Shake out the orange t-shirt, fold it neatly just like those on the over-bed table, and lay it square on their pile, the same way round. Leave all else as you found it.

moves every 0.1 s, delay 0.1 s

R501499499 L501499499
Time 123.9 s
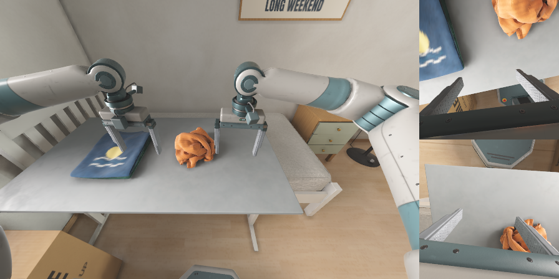C540 R526596343500600500400500510128e607541323 L437594344500600500600500490128e361539308

R498500501
R493502504
R485506509
R477509513
R468512519
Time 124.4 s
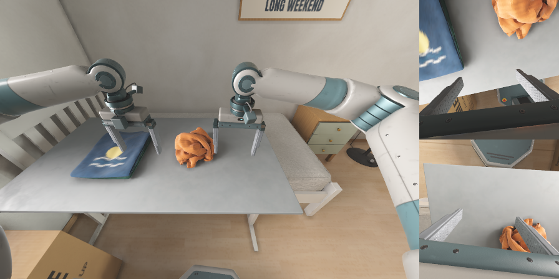C540 R523597345500600500400500510128e603542325 L437594344500600500600500490128e361539308

R460515523
R455517527
R452518529
R451518529
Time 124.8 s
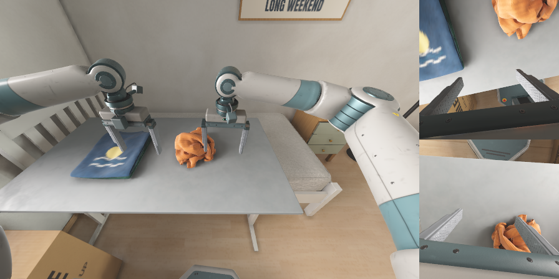C540 R509603353500600499400501510128e590545330 L437594344500600500600500490128e361539308

R451518529
R454517527
R459516525
R467513520e462505504
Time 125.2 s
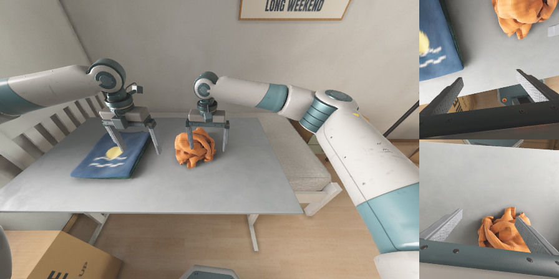C540 R496608361501600499400501510128e573548333 L437594344500600500600500490128e362539308

R474509516
R483505510
hold
R497501502
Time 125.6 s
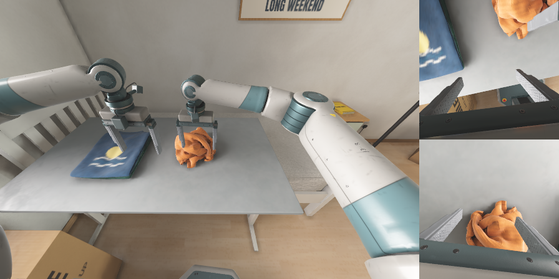C540 R488611367501600499400501510128e566548334 L437594344500600500600500490128e362539308

hold
hold
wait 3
R501498498
hold
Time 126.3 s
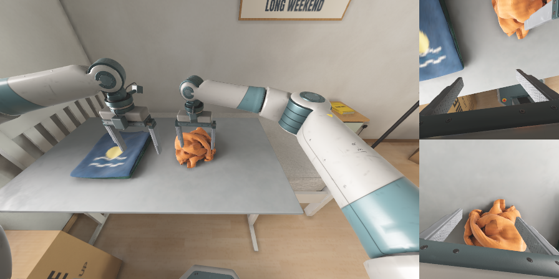C540 R487611367500600500400500510128e565548334 L437594344500600500600500490128e362539308

R502497498
R502498498
hold
hold
R500500498500500500481
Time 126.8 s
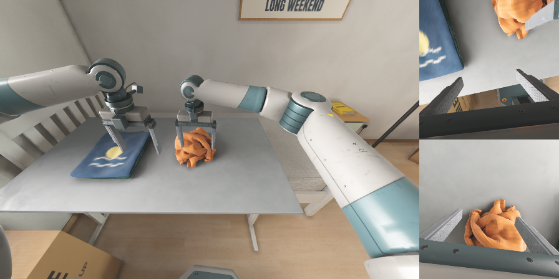C540 R488611367500600500400500510128e566548334 L437594344500600500600500490128e362539308

R496504497
R490509495500500500466
R483518493
R478526492501500500475
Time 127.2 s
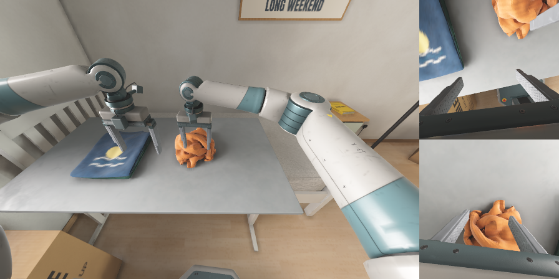C540 R486613366500600500400500510075e564550334 L437594344500600500600500490128e361539308

R477540491
R480550491
R486553493500500501500
R492550494
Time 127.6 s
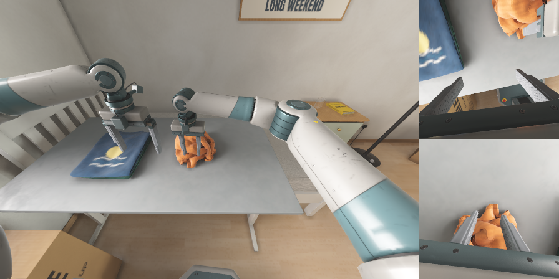C540 R479625364501600500400501510055e558558334 L437594344500600500600500490128e362539308

R497540497e496525498
R499531497e498518498
R500519498e498510499
hold
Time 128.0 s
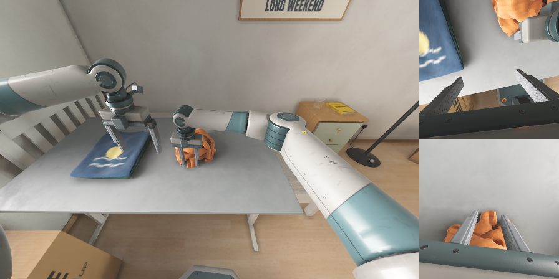C540 R477638363500600500400500510055e557565333 L437595344500600500600500490128e362539308

hold
hold
hold
hold
R501501500
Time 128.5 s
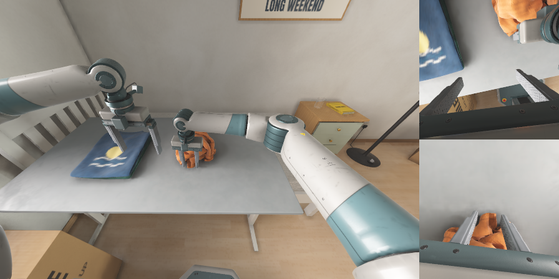C540 R477640363500600500400500510055e557565333 L437594344500600500600500490128e362539308

R501503500
R501505499
R500506499
R500506499
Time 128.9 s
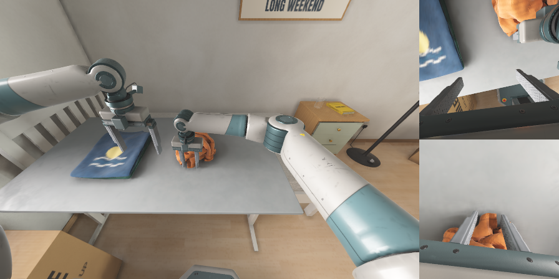C540 R477641363500600500400500510055e557566333 L437594344500600500600500490128e362539308

R500506499
R501506499
R501506499
R501499499
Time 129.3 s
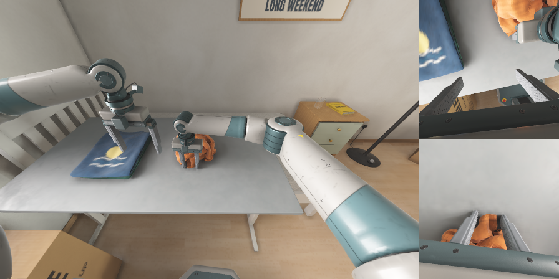C540 R477643363500600500400500510055e557567333 L437594344500600500600500490128e362539308

hold
hold
hold
hold
hold
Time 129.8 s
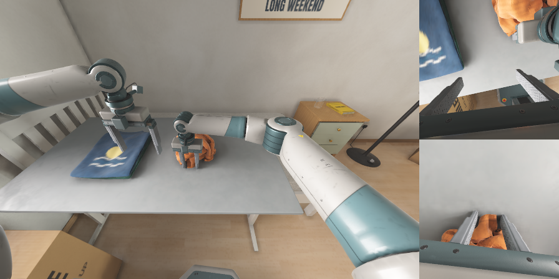C540 R477643363500600500400500510055e557567333 L437594344500600500600500490128e362539308

hold
R501500499
R501500499500500500490
R501501499
R500501499500500500490
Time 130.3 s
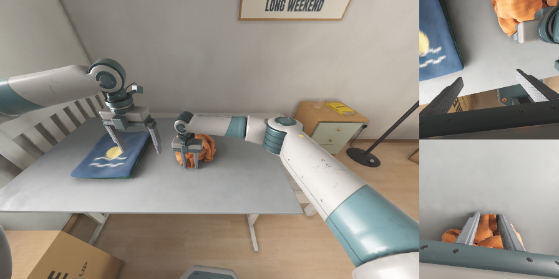C540 R477643363500600500400500510036e557567333 L437594344500600500600500490128e362539308

hold
hold
hold
R501501499500500500490
R501501499500500500490
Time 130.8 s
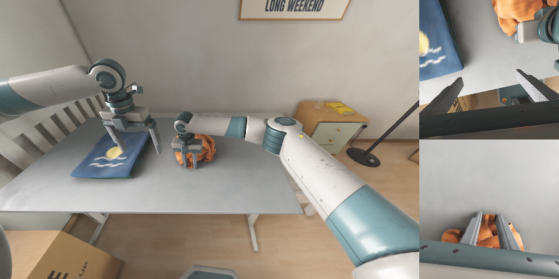C540 R477643363500600500400500510025e557567333 L437594344500600500600500490128e362539308

hold
hold
R501501499500500500492
hold
hold
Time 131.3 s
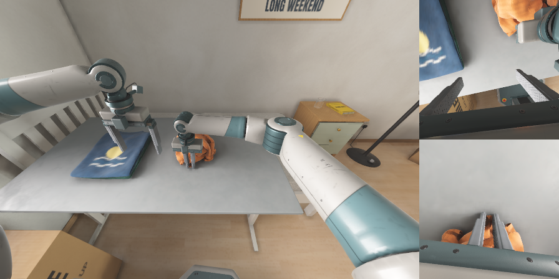C540 R477643363500600500400500510017e557567333 L437594344500600500600500490128e362539308

hold
R501501499500500500492
hold
R501501499500500500495
hold
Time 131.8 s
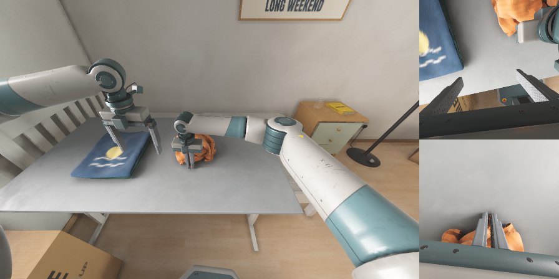C540 R477643363500600500400500510005e557567333 L437594344500600500600500490128e362539308

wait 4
R501495499
R501488499
R502476500
R502465500
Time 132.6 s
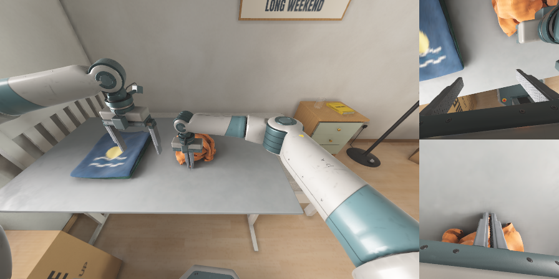C540 R478640363500600500400500510005e557566333 L437594344500600500600500490128e362539308

R504455501
R505448501
R507442502e504467502
R508440502500500500500e505464500
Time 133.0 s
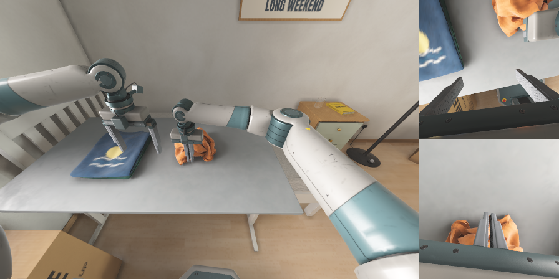C540 R479626364500600500400500510005e559558334 L437594344500600500600500490128e362539308

R509439502501500500500e504464500
R510439502502500500500e504463499
R511439503503500500500
R513440503505500499500
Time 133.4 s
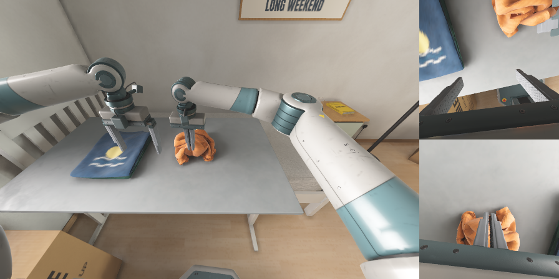C540 R482605365500600502401500510005e561546334 L437594344500600500600500490128e362539308

R515441504506500499500
R517440505508500499500
R518441505509500499500
R520441505510500499500
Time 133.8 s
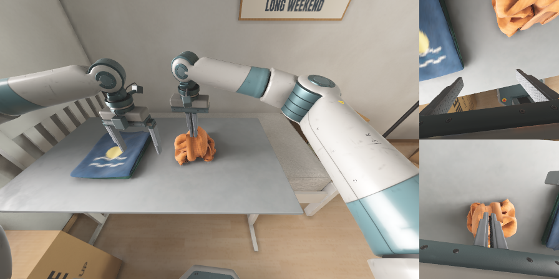C540 R486589367501600509400500510005e565535332 L437594344500600500600500490128e362539308

R521442506511500499500e516461490
R523442506512500499500e517462489
R523442506513500498500
R525442507514500498500
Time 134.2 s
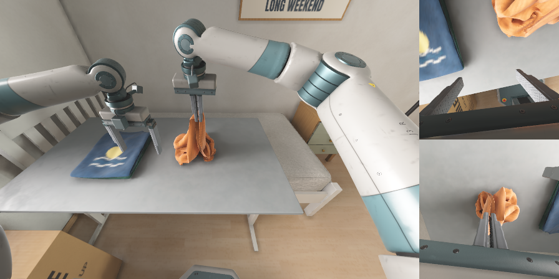C540 R492571369502598522400500510005e571523329 L437594344500600500600500490128e362539308

R526443507515500498500
R528443508516500498500
R529444508517500498500
R529444508518500498500
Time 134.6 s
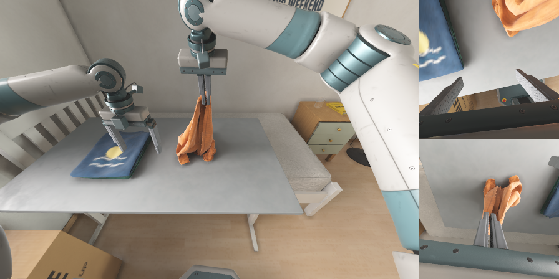C540 R501553372504593538400500510005e577513324 L437594344500600500600500490128e361539308

R527449507517500499500e523473483
R524455506516500499500
R520465505513500499500
R515474503509500499500
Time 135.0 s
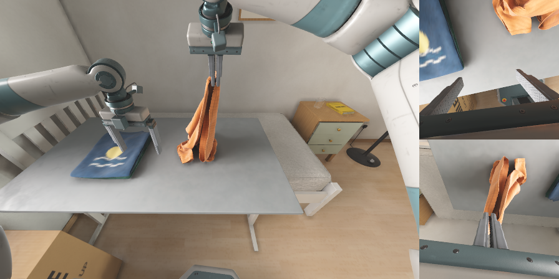C540 R508539374505585553400500510005e584505319 L437594344500600500600500490128e361539308

R510483502506500499500
R506491500
hold
hold
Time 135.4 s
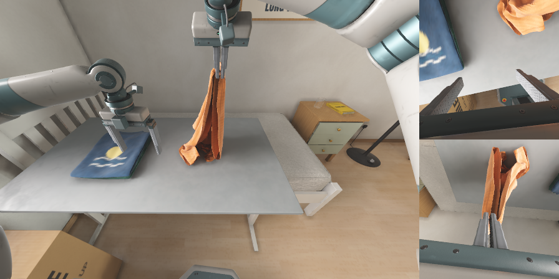C540 R510535375506582557400500509005e586503318 L437594344500600500600500490128e361539308

hold
hold
hold
hold
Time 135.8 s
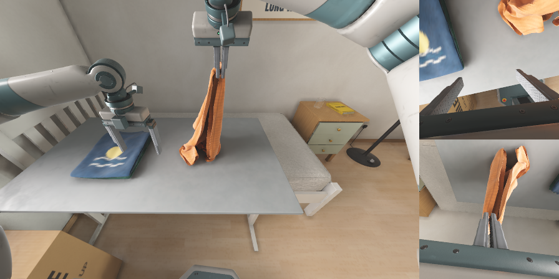C540 R510535375506582557400500509005e586503318 L437594344500600500600500490128e361539308

hold
hold
hold
hold
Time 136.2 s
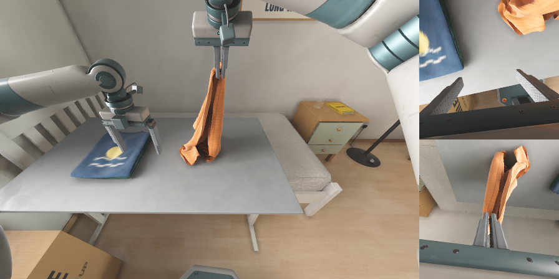C540 R510535375506582557400500509005e586503318 L437594344500600500600500490128e361539308

hold
hold
hold
hold
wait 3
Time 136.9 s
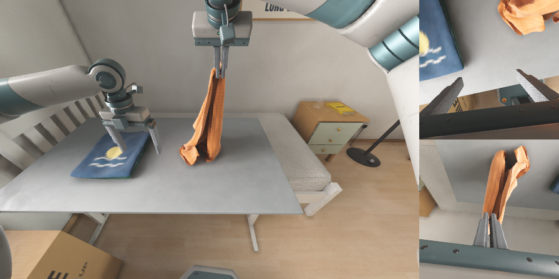C540 R510535375506582557400500509005e586503318 L437594344500600500600500490128e361539308

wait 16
R501498498 L501498499
R501495498 L501496499
R501491498e499494501 L501492499e501494501
R501487499e499489501 L501487499e501489501
R501482499e500483501 L501482499e501483501
R501478499e500479501 L501478498e501479501
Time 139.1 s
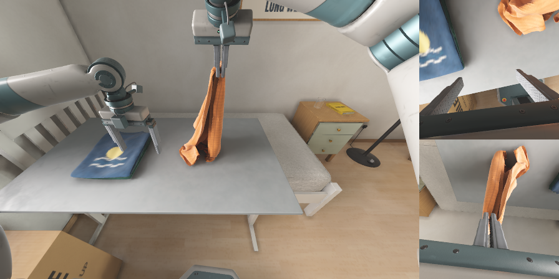C540 R510535375506582557400500509005e586503317 L437594344500600500600500490128e361539308

R501473498e500475501 L501473499e501475501
R501468498e499472501 L501468499e501471501
R501464498e498470500 L501464499e501469501
R501464499e498470500 L501464499e501469501
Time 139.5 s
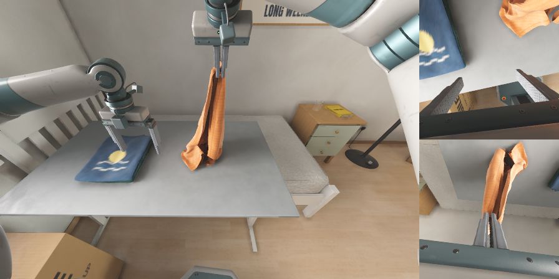C540 R510535375506582557400500509005e586502317 L437594344500600500600500490128e361537308

R501465499e498471500 L501466499e501470501
R501470498e499473501 L501470498e501472501
R501471498e500473501 L501471498e501473501
R501471498e500473501 L501471498e501473501
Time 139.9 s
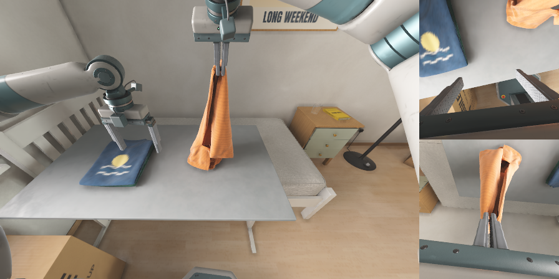C540 R510533375506582557400500510005e586502317 L437593344500600500600500490128e362538308

R501470499e499473501 L501470499e501472501
R501470498e499473501 L501471499e501473501
R501471498e499474501 L501471499e501473501
R501472498e500474501 L501472499e501474501
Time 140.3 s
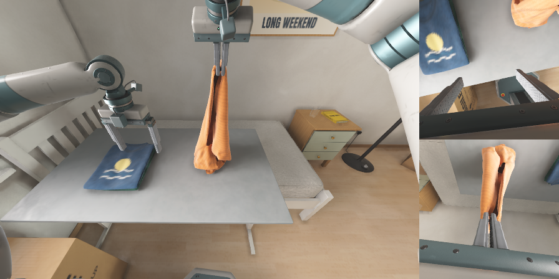C540 R510533375506582557400500510005e586502317 L437593344500600500600500490128e362538308

R501472499e500474501 L501472499e501474501
R501472499e500474501 L501472499e501474501
R501472499e500474501 L501472498e501474501
R501472498e500475502 L501472498e501473501
